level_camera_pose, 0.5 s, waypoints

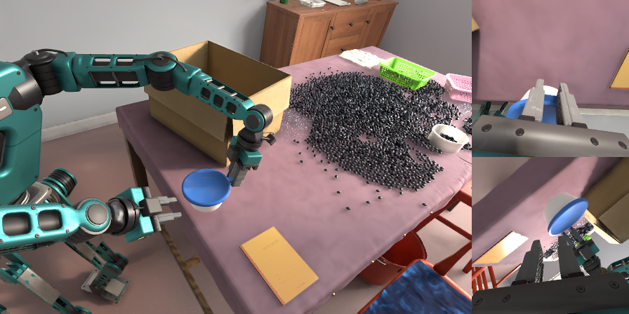R -109 525 399, 52 60 61, -39 -46 80, 26. L 40 593 571, -22 97 -10, 41 0 -91, 22. Camera 688, 5 66 75, 100 -8 0
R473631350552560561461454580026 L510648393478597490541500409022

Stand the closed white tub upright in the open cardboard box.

R473618350 L510635393478597490541500409014
